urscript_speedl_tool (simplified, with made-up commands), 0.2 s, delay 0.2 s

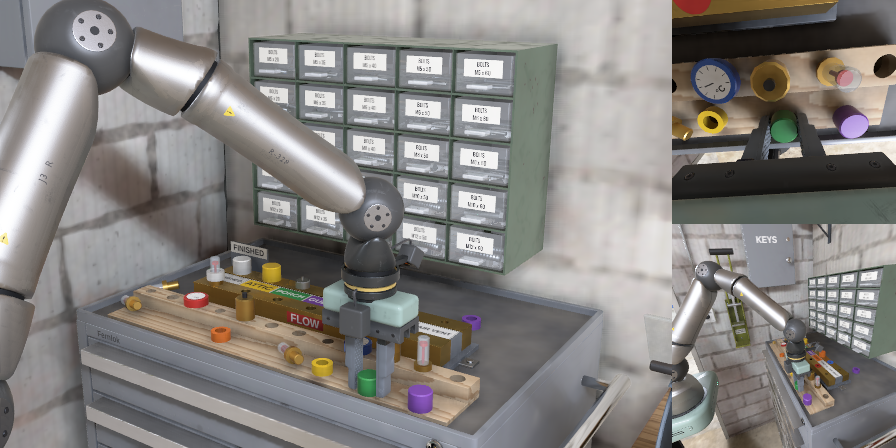R 41 481 945, 0 100 0, 83 0 -56, 30. Camera 493, 0 28 96, 100 0 0

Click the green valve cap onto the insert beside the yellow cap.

speedl(in_tool([0.000, -0.001, -0.035, 0.00, 0.00, 0.00]), a=5)
rq_move(202)
